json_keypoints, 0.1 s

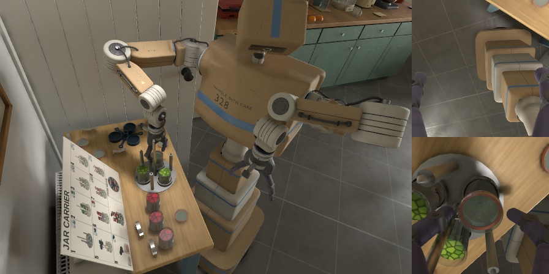R 288 -231 86, 0 0 -100, -100 -8 0, 64, tips 0 -40 146, 0 40 147. L 295 196 273, 0 0 -100, -1 -100 0, 126, tips 0 75 146, 0 -74 147. Base. Camera 817 322 955, -61 -37 -70, -60 79 10
{"right": {"points": [287.6, -231.0, 205.6, 329.4, -227.7, 85.6, 245.6, -234.5, 85.7], "thumb": [0.0, -40.5, 145.8], "index": [0.0, 40.2, 146.6]}, "left": {"points": [294.7, 195.8, 393.2, 294.4, 123.0, 273.0, 295.2, 269.1, 273.3], "thumb": [0.0, 74.6, 146.0], "index": [0.0, -74.1, 146.5]}, "base": [0.0, 0.0, 0.000]}

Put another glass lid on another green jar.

{"right": {"points": [288.2, -232.1, 226.3, 330.2, -228.7, 106.2, 246.0, -235.5, 106.3], "thumb": [0.0, -40.8, 145.9], "index": [0.0, 40.3, 146.6]}, "left": {"points": [294.8, 195.5, 393.2, 294.5, 122.8, 273.0, 295.2, 268.9, 273.4]}, "base": [0.0, 0.1, 0.000]}
